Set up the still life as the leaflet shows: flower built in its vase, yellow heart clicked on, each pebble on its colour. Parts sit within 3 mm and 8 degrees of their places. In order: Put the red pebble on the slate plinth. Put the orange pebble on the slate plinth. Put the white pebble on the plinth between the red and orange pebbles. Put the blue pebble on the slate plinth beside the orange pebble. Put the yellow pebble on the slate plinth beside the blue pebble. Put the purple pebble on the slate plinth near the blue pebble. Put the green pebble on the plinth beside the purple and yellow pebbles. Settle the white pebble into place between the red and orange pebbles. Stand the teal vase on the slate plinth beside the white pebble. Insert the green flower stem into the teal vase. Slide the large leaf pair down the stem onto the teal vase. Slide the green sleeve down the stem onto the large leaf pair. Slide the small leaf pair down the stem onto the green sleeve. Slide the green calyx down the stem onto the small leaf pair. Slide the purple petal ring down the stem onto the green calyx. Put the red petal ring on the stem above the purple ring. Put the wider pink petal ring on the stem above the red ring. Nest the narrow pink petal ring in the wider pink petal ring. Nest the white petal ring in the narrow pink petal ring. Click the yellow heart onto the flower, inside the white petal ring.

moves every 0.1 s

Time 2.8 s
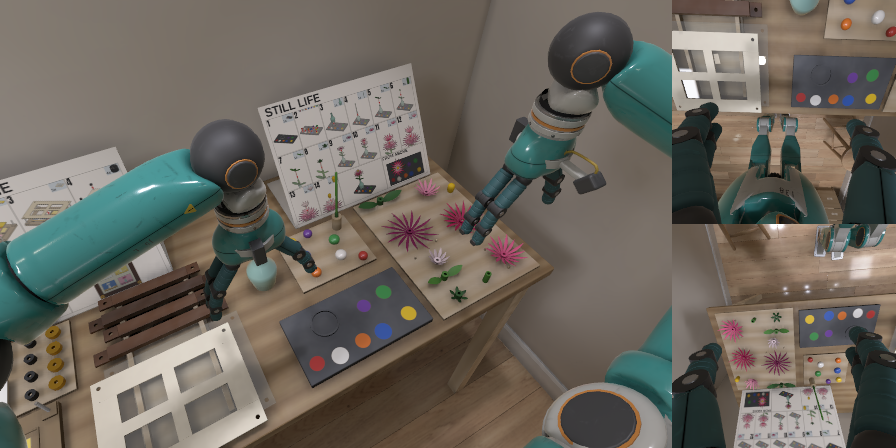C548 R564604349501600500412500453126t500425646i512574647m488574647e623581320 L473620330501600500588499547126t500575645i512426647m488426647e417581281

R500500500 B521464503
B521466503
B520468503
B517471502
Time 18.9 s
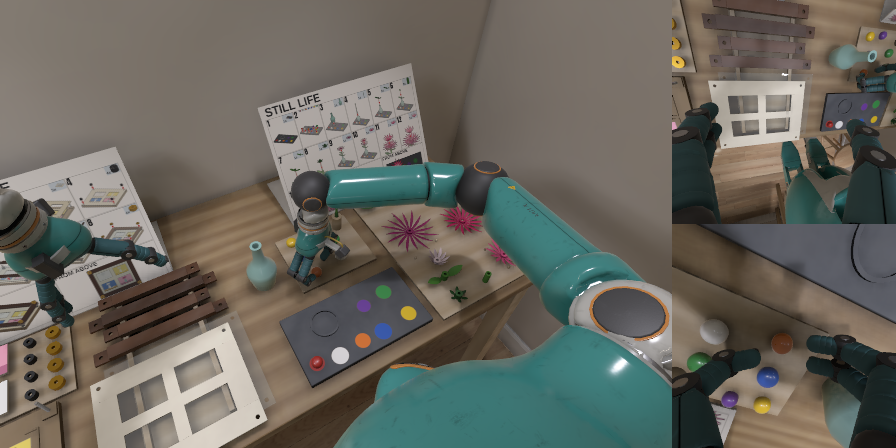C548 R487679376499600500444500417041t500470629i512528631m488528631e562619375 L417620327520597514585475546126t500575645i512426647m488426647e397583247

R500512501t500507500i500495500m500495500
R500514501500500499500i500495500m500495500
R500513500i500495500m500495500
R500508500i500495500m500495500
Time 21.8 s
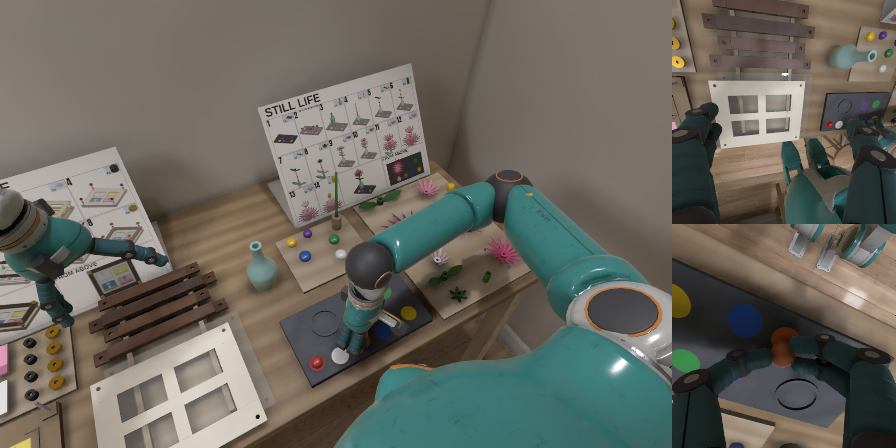C548 R512681336500600501444501417015t500481629i512513631m488514631e575625376 L417620327520597514585475546126t500575645i512426647m488426647e397583247

R501512499t500504499i500497499m500495498
R500506501
hold
Ri500496498m500495498
Rt500505499
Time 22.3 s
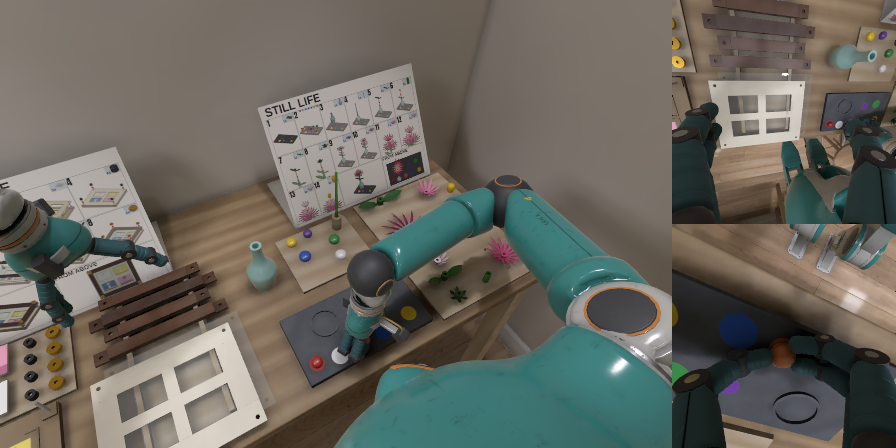C548 R512683336500600500444500417015t500481629i512512631m488514631e575627375 L417620327520597514585475546126t500575645i512426647m488426647e397583247

Rt500504498i500497498m500496498
R500501500t500501499i500499499m500499499
R499500500t500499500i500501500m500501500
R499499500t500498500i500502500m500502500
Rt500497500i500504500m500504500
Rt500495500i500505500m500505500
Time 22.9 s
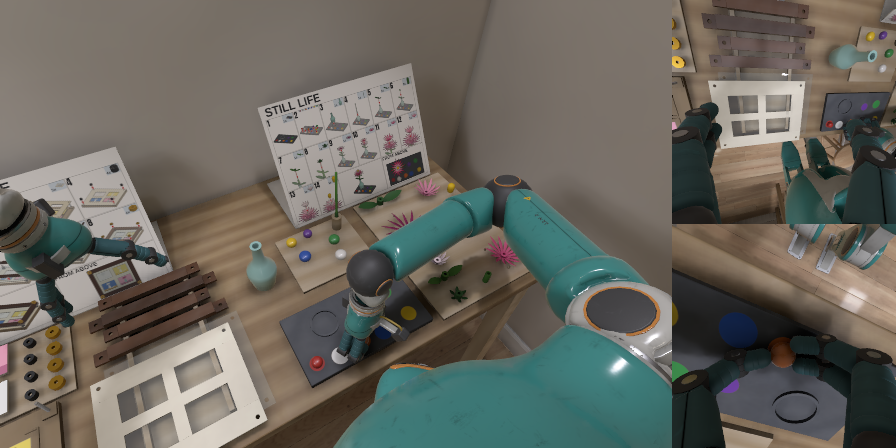C548 R512683336500600500444500417019t500479629i512514630m488516631e575627375 L417620327520597514585475546126t500575645i512426647m488426647e397583247

hold
Rt500500501i500505500m500504500
Rt500502500m500502500
R500499501t500499500i500505500m500504500
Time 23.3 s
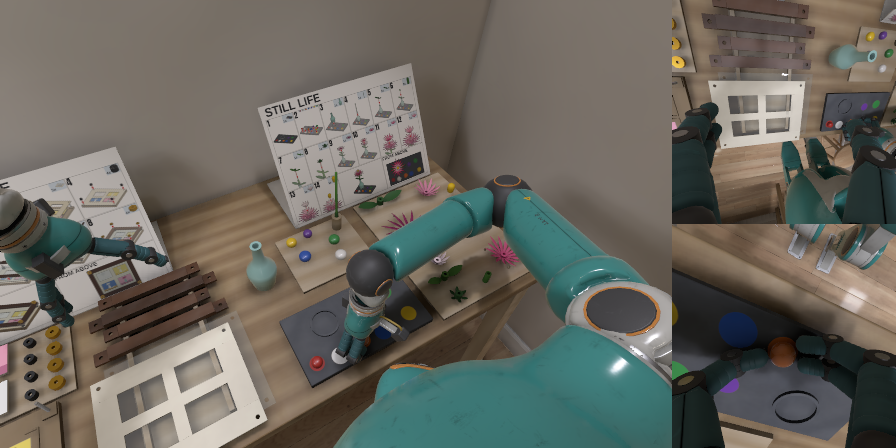C548 R512683336500600500444501417026t500477630i512520630m488520631e575627375 L417620327520597514585475546126t500575645i512426647m488426647e397583247

R500491501t500491501i500511500m500510500
R499483504t500491501
R496480516i500507500
R494481531t500498499
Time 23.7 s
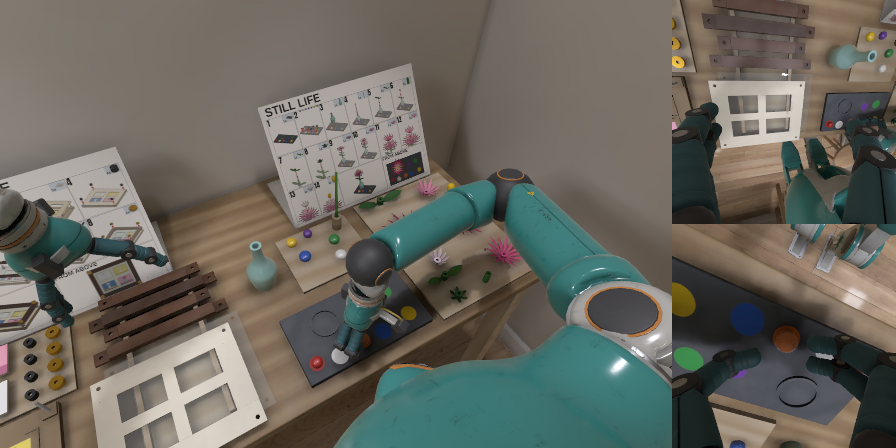C548 R511677339500600501444501417043t500469630i512529631m488529631e575623376 L417620327520597515585475546126t500575645i512426647m488426647e397583247

R491487542
R490494548
R489499550
R489501549e503491501
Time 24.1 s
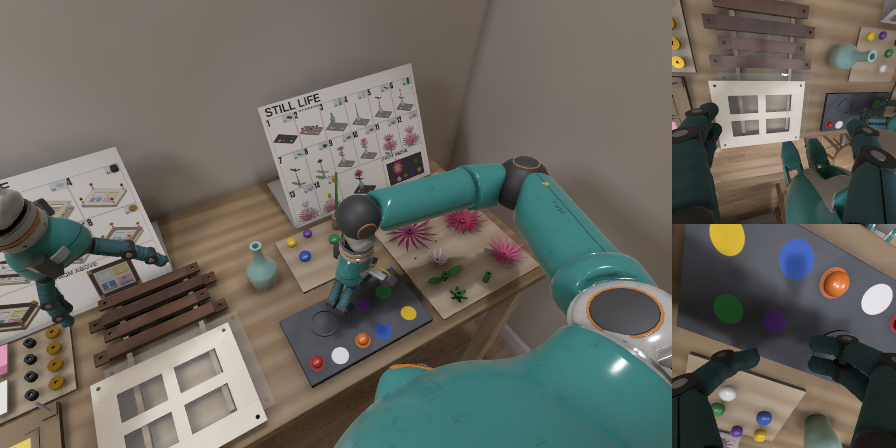C548 R507674358500600500444500417044t500469629i512530631m488530631e579618378 L417620327520597514585476546126t500575645i512426647m488426647e397583247

R489503549
R489504549
R490506547
R491506542
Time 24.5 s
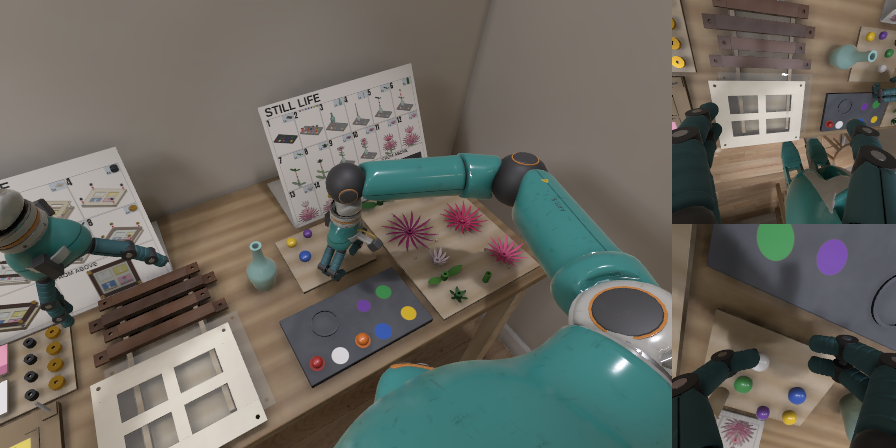C548 R503675379500600499444500417044t500469629i512530631m488530631e577616378 L417620327520597514585476546126t500575645i512426647m488426647e397582247

R494509530
R496510519
R498507509
hold
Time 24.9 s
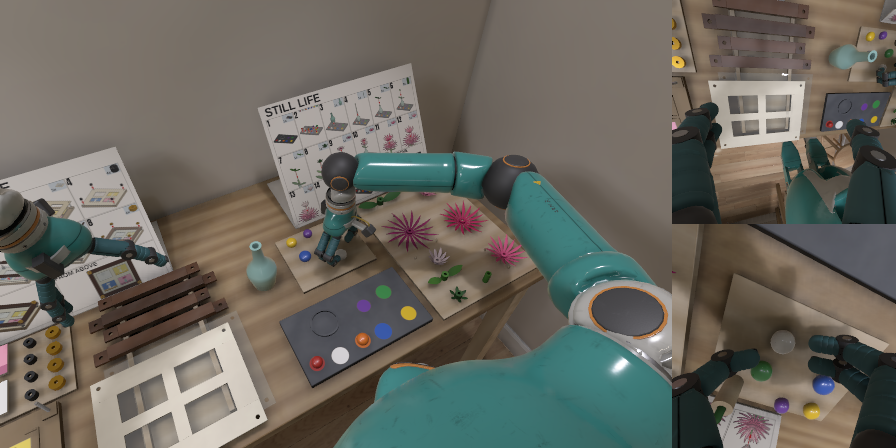C548 R501679389500600499444500417044t500469629i512530631m488530631e574617377 L417620327520597514585476546126t500575645i512426647m488426647e397582247

hold
hold
R500506499t500507500i500495500m500495500
R500512499
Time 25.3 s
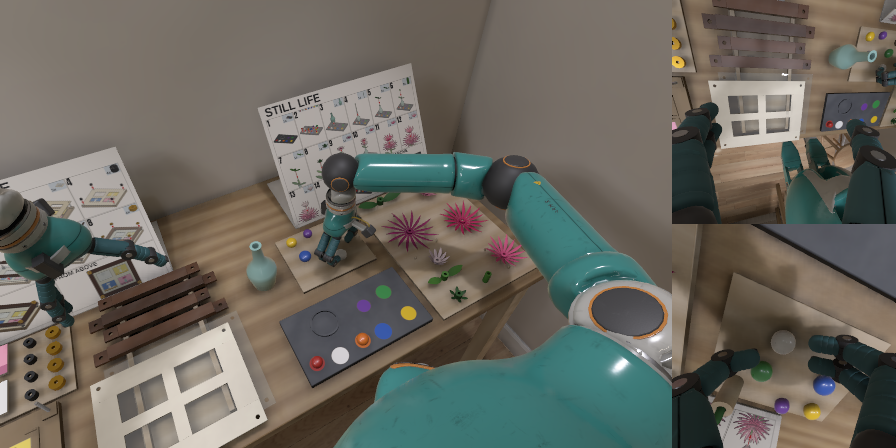C548 R501680389500600500444500417043t500470629i512529631m488530631e574618377 L417620327520597515585475546126t500575645i512426647m488426647e397582247

R500515499i500495500m500495500
R500512500i500495500m500495500
R500507500t500501500i500495500m500495500
Rt500496500i500495500m500495500
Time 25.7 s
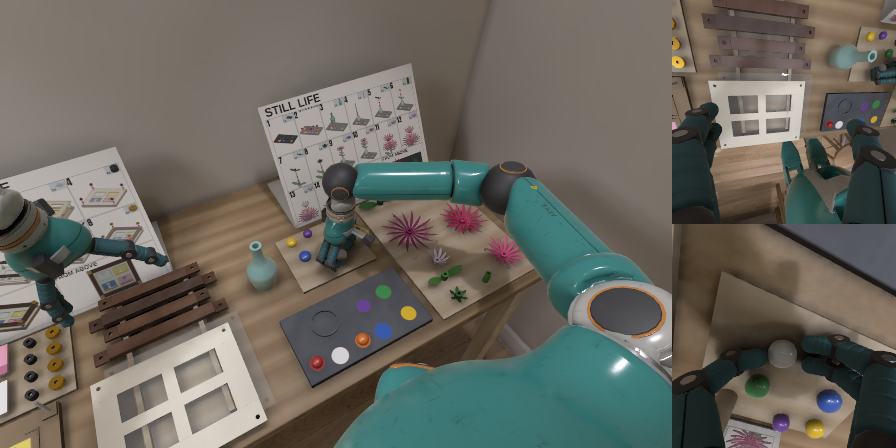C548 R501685388500600500444500417030t500476629i512523631m488523631e574620377 L417620327520597514585476546126t500575645i512426647m488426647e397582247

Rt500496500i500495500m500495500
Ri500495500m500495500
Ri500495500m500495500
Ri500495500m500495500
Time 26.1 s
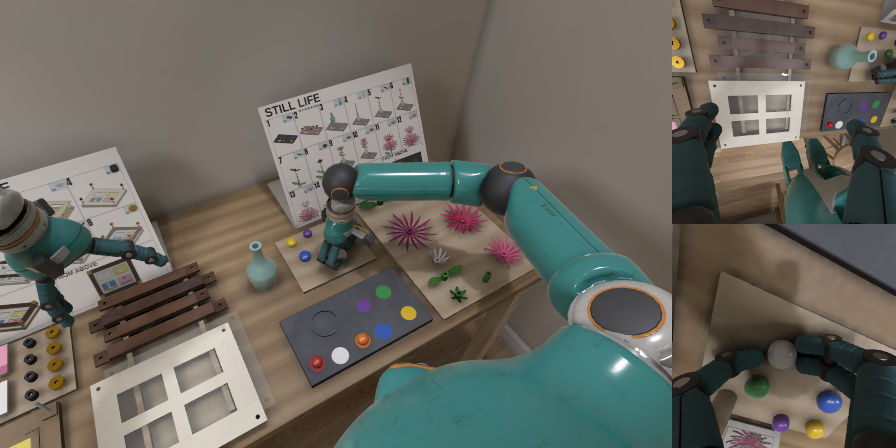C548 R501685388500600500444500417028t500472629i512517631m488517631e574620377 L417620327520597514585475546126t500575645i512426647m488426647e397582247

Ri500495500m500495500
Ri500495500m500495500
Ri500495500m500495500
Ri500495500m500495500
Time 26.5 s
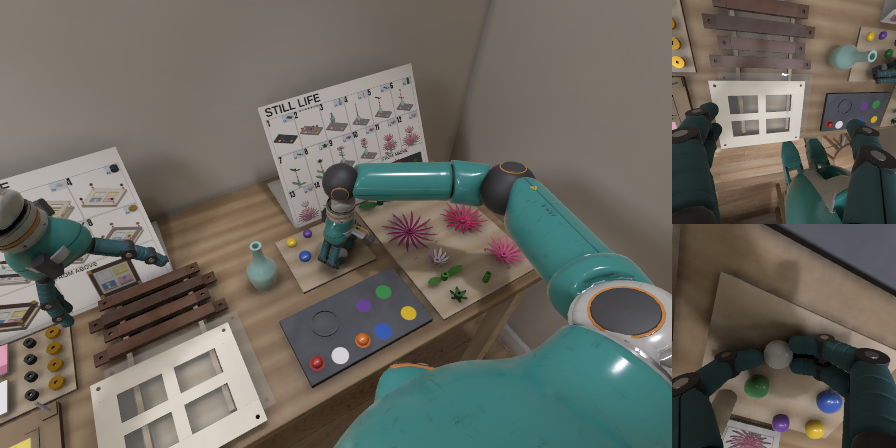C548 R501685388500600500444500417023t500472629i512512631m488512631e574620377 L417620327520597514585475546126t500575645i512426647m488426647e397582247

Ri500495500m500495500
Ri500495500m500495500
Rt500507499i500500499m500499499
Rt500510498i500499498m500499498
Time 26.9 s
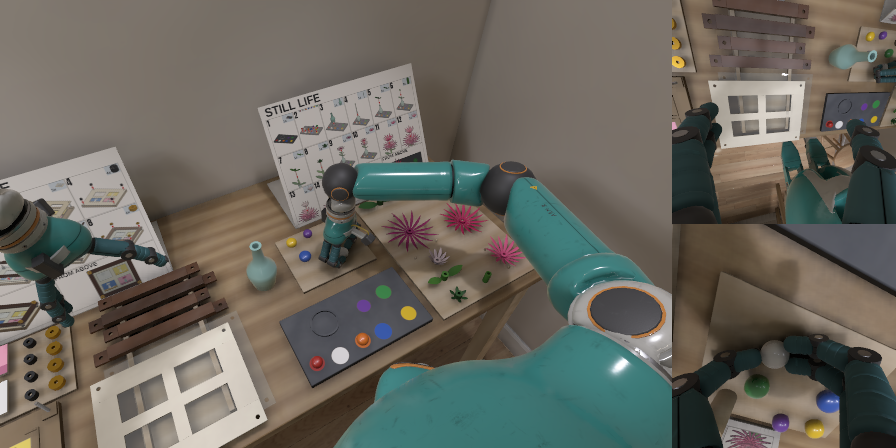C548 R501685388500600500444500417020t500472630i512508631m488508631e574620377 L417620327520597514585475546126t500575645i512426647m488426647e397582247

Rt500511497i500498497m500498497
Ri500495497m500495497
Rt500507498
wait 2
R500491498500499501500
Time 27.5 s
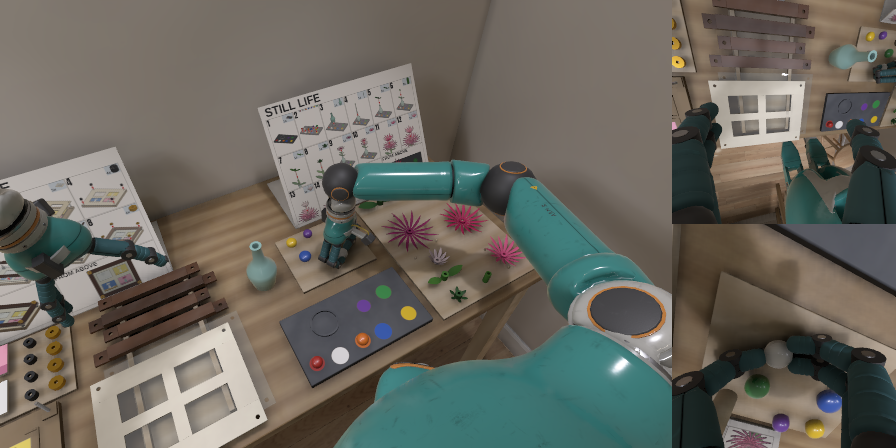C548 R501685388500600500444500417018t500476630i512511631m488511631e574620377 L417620327520597514585475546126t500575645i512426647m488426647e397582247

R500482493500497501500
R500478479500495500500
R500481462500494499500
R500486451500493500500e500494502
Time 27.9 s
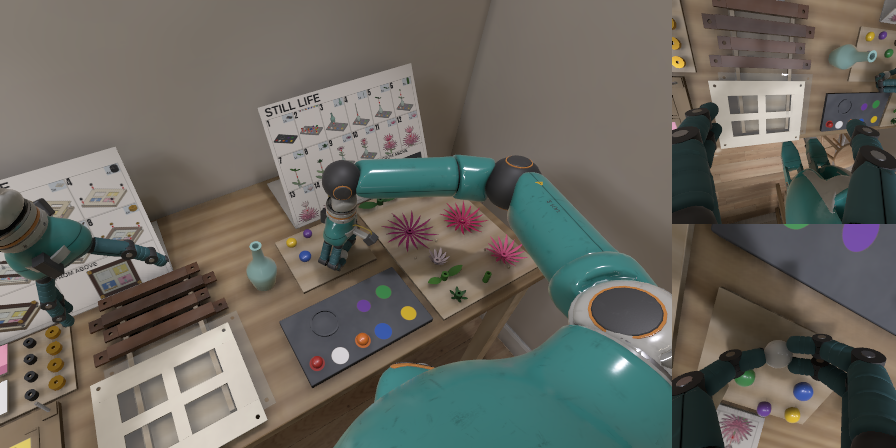C548 R501677379500600500450500414018t500476630i512511631m488511631e576617377 L417620327520597514585475546126t500575645i512426647m488426647e397582247

R501493447500492500500
R501497446499492500500
R500498445499492500500
R500500445499492500500
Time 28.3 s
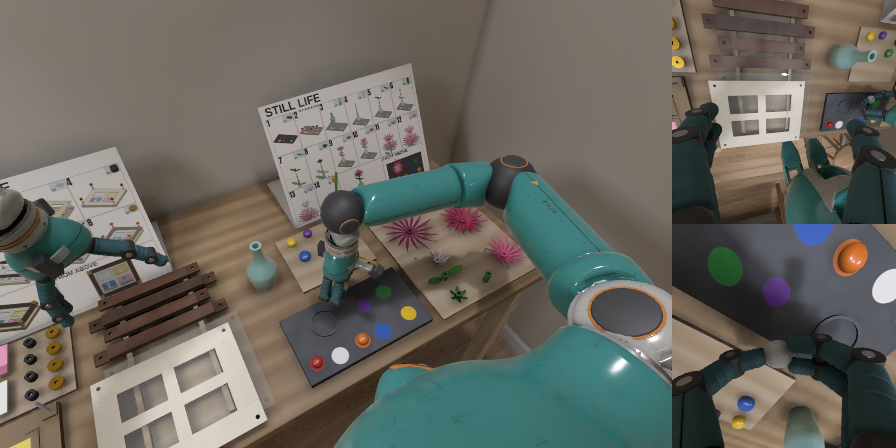C548 R501675356499600500460500408018t500476630i512511631m488511631e573618377 L417620327520597514585475546126t500575645i512426647m488426647e397583247

R500501446500491499500
R500504447500492499500
R501508450499492500500
R501515462499493500500
